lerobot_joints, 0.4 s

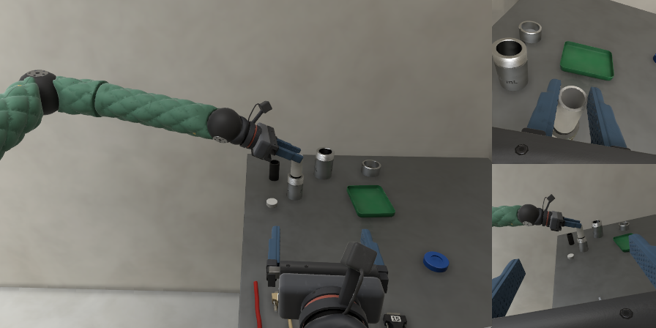R joints 49 66 -37 141 -120 29 28, 612 -143 294, 60 80 -7, 80 -60 2, 110. L joints 93 60 -98 108 -129 25 43, 906 264 137, 79 -45 -42, -50 -87 0, 29. Torso joints 513. Camera 312 -429 658, 45 72 -52, 85 -53 0
{"right_j1.pos": 49.3, "right_j2.pos": 65.9, "right_j3.pos": -37.0, "right_j4.pos": 141.2, "right_j5.pos": -120.4, "right_j6.pos": 29.0, "right_j7.pos": 27.9, "right_grip.pos": 100, "left_j1.pos": 93.2, "left_j2.pos": 60.5, "left_j3.pos": -98.0, "left_j4.pos": 107.5, "left_j5.pos": -129.0, "left_j6.pos": 25.4, "left_j7.pos": 43.3, "left_grip.pos": 26, "t1.pos": 512.6}

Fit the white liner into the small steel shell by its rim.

{"right_j1.pos": 49.3, "right_j2.pos": 65.9, "right_j3.pos": -37.0, "right_j4.pos": 141.2, "right_j5.pos": -120.4, "right_j6.pos": 29.0, "right_j7.pos": 27.9, "right_grip.pos": 100, "left_j1.pos": 92.3, "left_j2.pos": 60.5, "left_j3.pos": -97.6, "left_j4.pos": 107.4, "left_j5.pos": -130.0, "left_j6.pos": 25.2, "left_j7.pos": 43.8, "left_grip.pos": 0, "t1.pos": 512.6}
